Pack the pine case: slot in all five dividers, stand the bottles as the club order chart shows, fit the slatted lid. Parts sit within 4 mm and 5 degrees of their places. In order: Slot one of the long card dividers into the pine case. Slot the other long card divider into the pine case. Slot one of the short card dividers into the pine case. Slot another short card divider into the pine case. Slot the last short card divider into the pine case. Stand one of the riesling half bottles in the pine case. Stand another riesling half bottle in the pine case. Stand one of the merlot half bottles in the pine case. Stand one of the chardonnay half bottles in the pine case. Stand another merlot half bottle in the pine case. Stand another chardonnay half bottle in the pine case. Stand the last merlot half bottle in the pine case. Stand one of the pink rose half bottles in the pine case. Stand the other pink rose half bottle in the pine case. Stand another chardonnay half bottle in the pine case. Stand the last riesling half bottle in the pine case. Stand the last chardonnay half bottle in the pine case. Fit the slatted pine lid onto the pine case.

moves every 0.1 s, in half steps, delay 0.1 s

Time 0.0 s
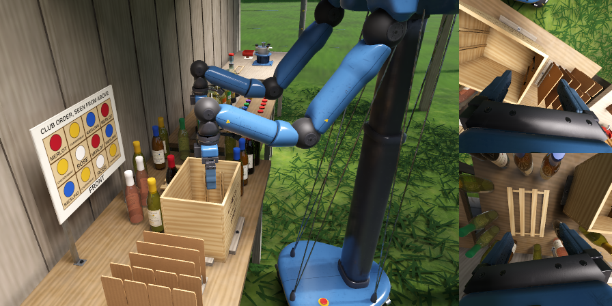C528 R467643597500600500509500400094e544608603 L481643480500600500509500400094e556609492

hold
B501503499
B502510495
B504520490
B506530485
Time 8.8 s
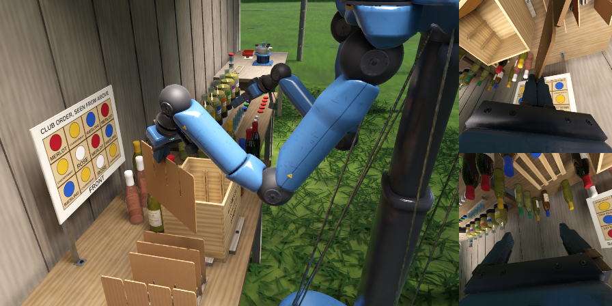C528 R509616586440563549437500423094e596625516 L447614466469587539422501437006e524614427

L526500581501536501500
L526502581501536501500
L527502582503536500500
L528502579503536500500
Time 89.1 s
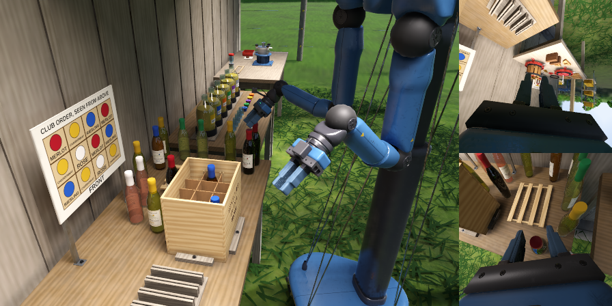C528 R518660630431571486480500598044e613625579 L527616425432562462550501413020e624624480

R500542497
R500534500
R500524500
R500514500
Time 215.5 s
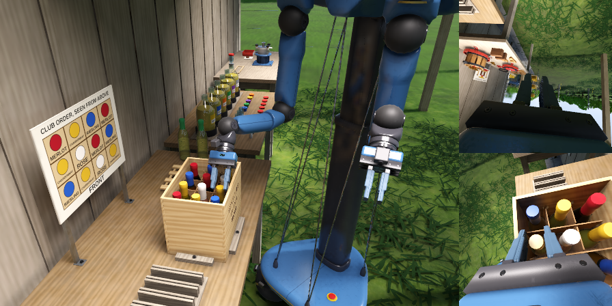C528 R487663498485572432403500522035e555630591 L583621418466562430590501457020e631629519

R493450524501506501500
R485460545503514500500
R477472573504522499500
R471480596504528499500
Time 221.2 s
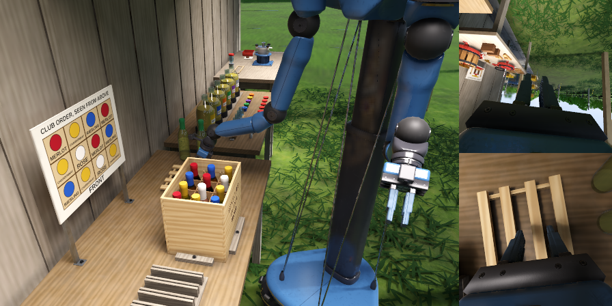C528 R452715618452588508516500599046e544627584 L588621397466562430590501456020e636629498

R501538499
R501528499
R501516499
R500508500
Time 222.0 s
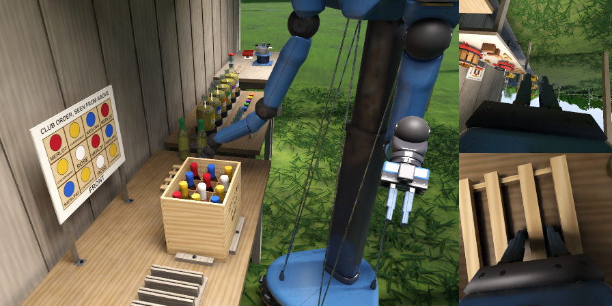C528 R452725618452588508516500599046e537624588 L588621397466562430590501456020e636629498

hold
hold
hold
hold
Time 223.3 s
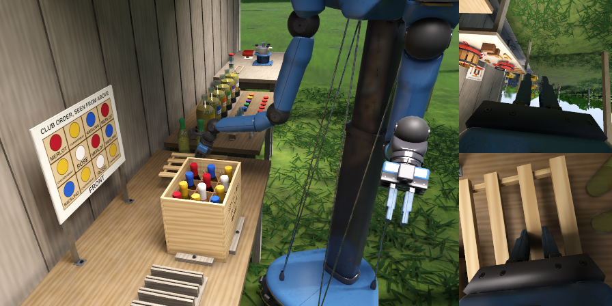C528 R452703618453588508515500599027e550628582 L588621397466562430590501456020e636629498

R499396482499492501500
R500398472499488499500
R500400460499484499500
R502408445499478499500
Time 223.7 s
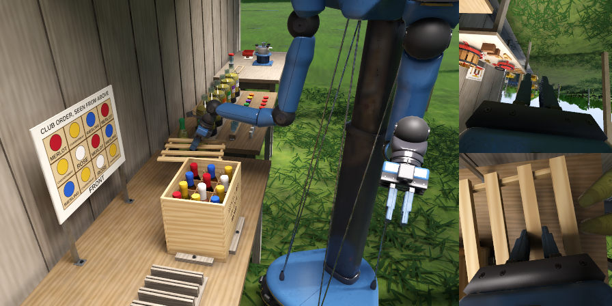C528 R453680614453588504509500600027e554629580 L587621397466562430590500456020e636629498

R505420431497470500500
R505434419499466501500
R505448414500464500500
R507460412499464499500
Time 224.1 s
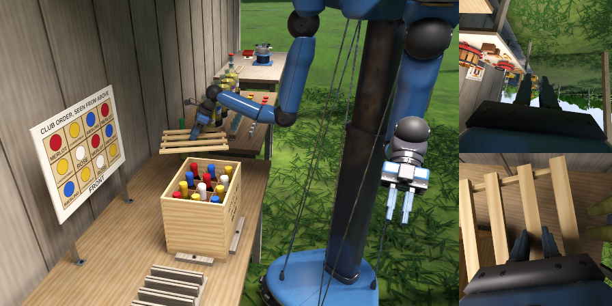C528 R454662599453588494489501599027e556629578 L588621397466562430590501456020e636629498

R507470410496462499500
R507478410497462500500
R507484412499464499500
R509492412499464499500
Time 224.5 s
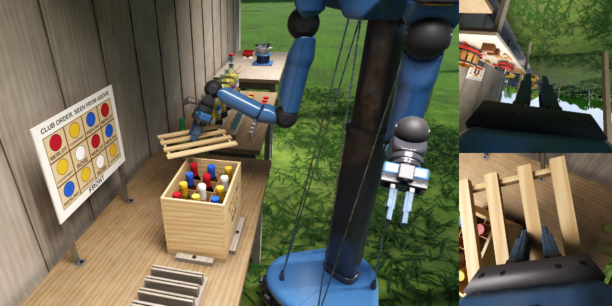C528 R456655580457588481461501592027e556629577 L588621397466562430590501456020e636629498

R508496411499462499500
R509500412499462499500
R511500414499464499500
R511502414499464499500
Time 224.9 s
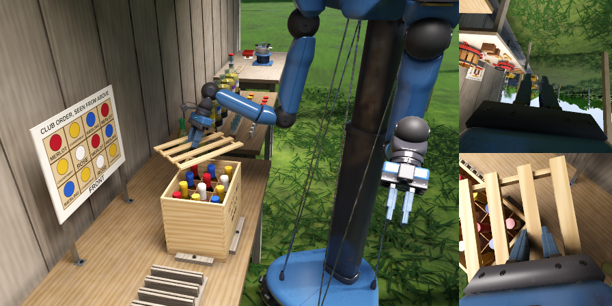C528 R458654560465589470437502578027e554629575 L588621397466562430590501456020e636629498

R511502414499464499500
R511502414499464499500
R512502415499464499500
R511502417499464499500
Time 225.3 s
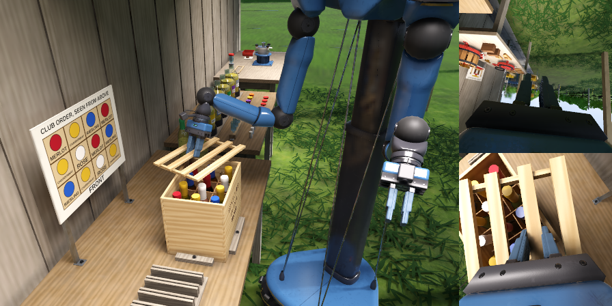C528 R461655541476589462418503557027e550628573 L588621397466562430590501456020e636629498

R511500419499466499500
R511500425499470499500
R511502436499474499500
R508500453500480500500
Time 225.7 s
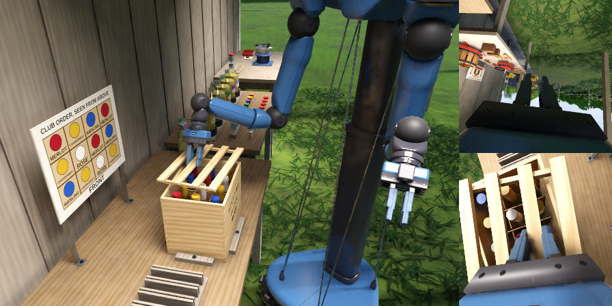C528 R463656524486589457407503537027e544627569 L588621397466562430590501456020e636629498

R506498469500486500500
R503498483499492499500
R501498493499496499500
hold
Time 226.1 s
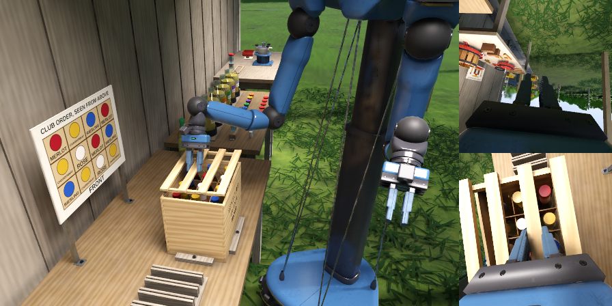C528 R464656515493589455403504523027e541626566 L588621397466562430590501456020e636629498

hold
R501510499
R501520499
R501520499
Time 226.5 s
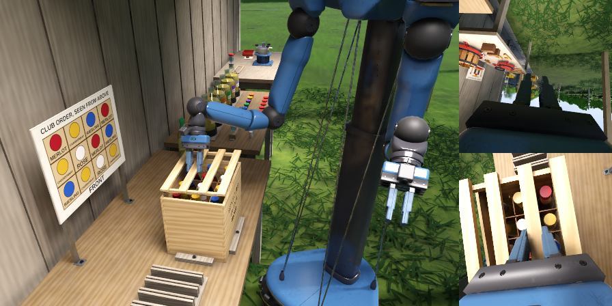C528 R464657514494589455403504522027e541626566 L588621397466562430590501456020e636629498

R500514500
R500510500
R497504500
R494500497
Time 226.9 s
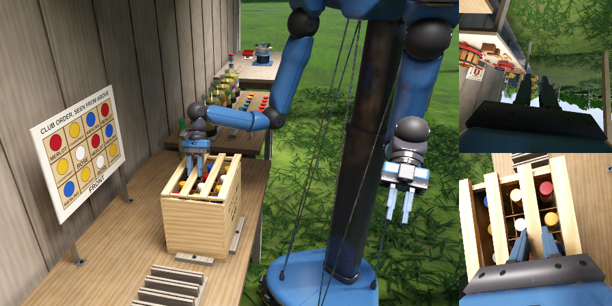C528 R464661514494589455403504522027e542626566 L588621397466562430590501456020e636629498

R493498496
R496500496501500504500
R499502499
R501504499499500504500
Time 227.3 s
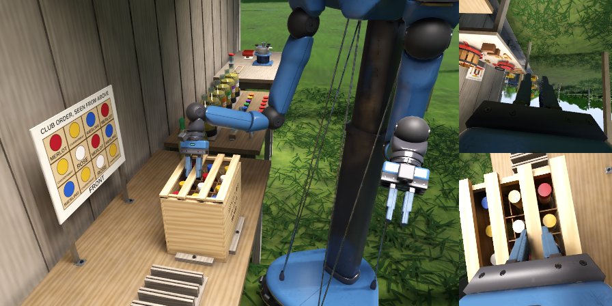C528 R463661513492589455403503522027e541626566 L587621397466562430590501456020e636629498

R501508499497500506500
R501510499496500504500
R501510501496500501500
R501508501
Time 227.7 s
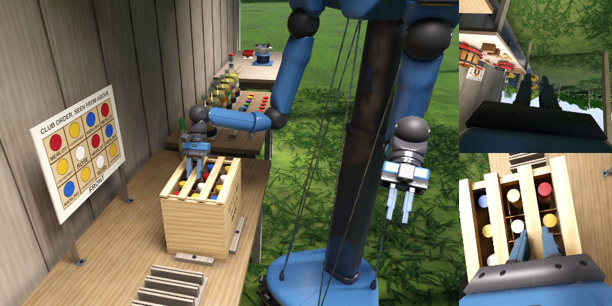C528 R463663513489588454402500522027e544627567 L588621397466562430590501456020e636629498

R501506501500500500515
hold
hold
hold
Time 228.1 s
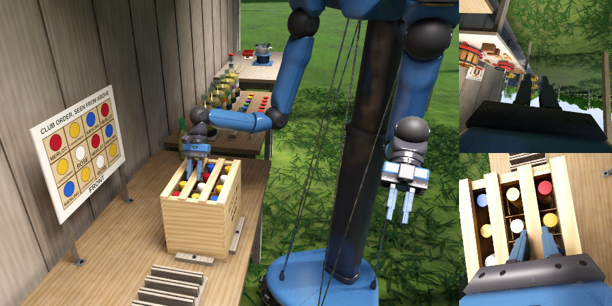C528 R463664513489588453402500522027e544627567 L588621397466562430590501456020e636629498

hold
hold
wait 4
R499500499
hold
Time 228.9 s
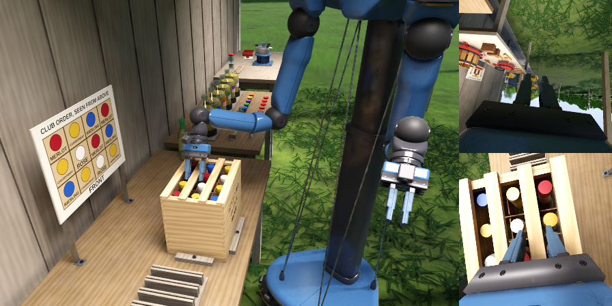C528 R464664513489588453402500522042e544627567 L588621397466562430590501456020e636629498

hold
hold
R500476500
R503450500500500500528
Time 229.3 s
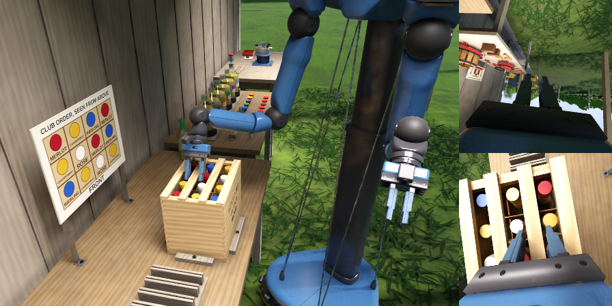C528 R463664513489588453402500522042e544627567 L588621397466562430590501456020e636629498

R511430506497500500500
R525420512493500501500
R546426524486500503500
R566436533480500503500
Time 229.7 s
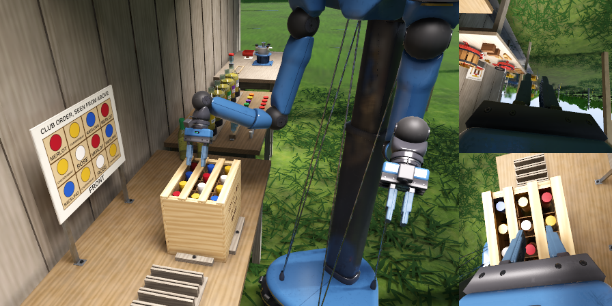C528 R467648515488585450403499522049e544627568 L587621397466562430590501456020e636629498

R576444538477498505500
R575450536477498505500
R565458532480500503500
R553466526483500503500
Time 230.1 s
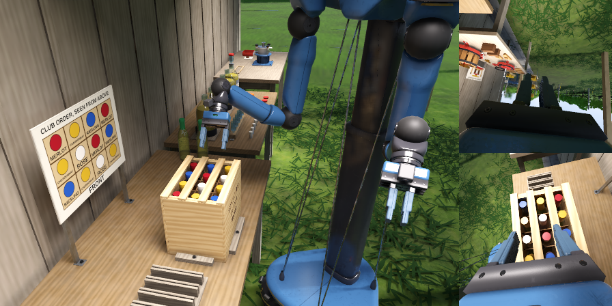C528 R483636523485576436402499522070e559630573 L588621397466562430590501456020e636629498

R538474519489500503500
R527482513493500501500
R514490509494498500500
R506496503
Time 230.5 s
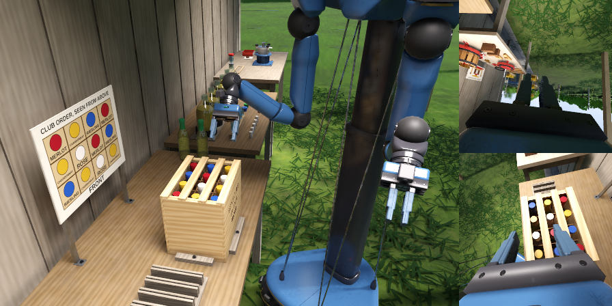C528 R490631527483570431403499523070e569630575 L588621397466562430590501456020e636629498

R501500501
hold
hold
hold
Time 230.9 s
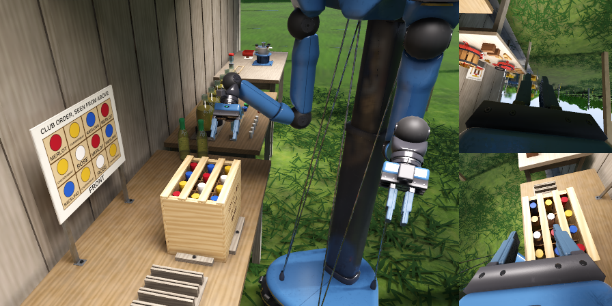C528 R491631528484569430402500522070e570630575 L588621397466562430590501456020e636629498

hold
hold
hold
hold
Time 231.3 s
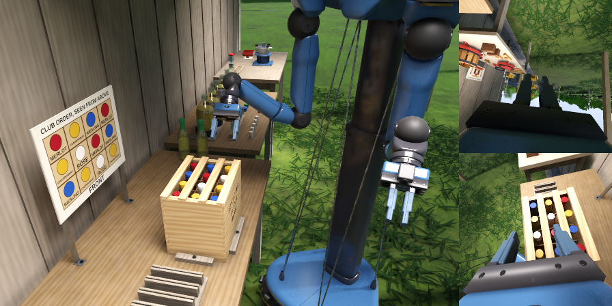C528 R491631528484570430402500522070e569630575 L588621397466562430590501456020e636629498

done
